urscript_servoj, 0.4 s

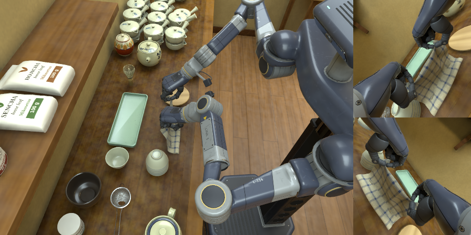R joints 81 100 -108 121 54 -28 43, 458 -260 110, 19 2 -98, 93 33 19, 0, tips 17 38 106, 19 51 108, 7 45 63, -10 43 56, -22 42 51. L joints 4 80 -89 96 37 -75 62, 468 -120 114, 19 3 -98, -83 54 -14, 0, tips 17 -38 106, 19 -52 107, 7 -45 63, -10 -43 56, -22 -42 51. Torso joints 581. Base. Camera 509 486 952, -7 -61 -79, -100 8 3
servoj([1.4133, 1.7487, -1.8910, 2.1059, 0.9500, -0.4842, 0.7587]) # right
rq_move(255) # right
set_thumb([0.017, 0.038, 0.106]) # right
set_index([0.019, 0.051, 0.108]) # right
set_middle([0.007, 0.045, 0.063]) # right
set_ring([-0.010, 0.043, 0.056]) # right
set_little([-0.022, 0.042, 0.051]) # right
servoj([0.0616, 1.3951, -1.5506, 1.6812, 0.6455, -1.3174, 1.0855]) # left
rq_move(255) # left
set_thumb([0.017, -0.038, 0.106]) # left
set_index([0.019, -0.052, 0.107]) # left
set_middle([0.007, -0.045, 0.063]) # left
set_ring([-0.010, -0.043, 0.056]) # left
set_little([-0.022, -0.042, 0.051]) # left
set_torso([0.581])
set_base([0.000, 0.000, 0.0000])

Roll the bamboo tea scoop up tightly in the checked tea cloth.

servoj([1.7711, 1.5249, -2.0143, 2.3903, 0.5340, -0.5385, 0.7608]) # right
set_thumb([0.018, 0.048, 0.101]) # right
set_index([0.021, 0.043, 0.103]) # right
servoj([0.0063, 1.3327, -1.6735, 1.9550, 0.4311, -1.5477, 1.3466]) # left
set_thumb([0.018, -0.048, 0.101]) # left
set_index([0.021, -0.043, 0.102]) # left
set_ring([-0.011, -0.043, 0.055]) # left
set_little([-0.021, -0.041, 0.051]) # left
set_base([0.000, 0.000, 0.0001])
